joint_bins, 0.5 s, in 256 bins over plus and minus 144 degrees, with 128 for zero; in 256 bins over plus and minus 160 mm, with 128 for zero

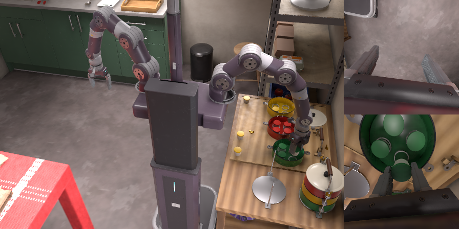R joints 88 43 56 59 0 21 47, 74 -580 100, 0 -1 -100, 71 -70 0, 41. L joints 72 25 26 104 0 25 -72, 172 528 267, 0 0 -100, 0 100 0, 94. Torso joints 884. Base. Camera -1183 -337 1396, 71 23 -67, 27 -96 -5

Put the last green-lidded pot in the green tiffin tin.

128 137 126 122 128 126 128 100 128 128 128 128 128 128 128 255 128 128 128 128
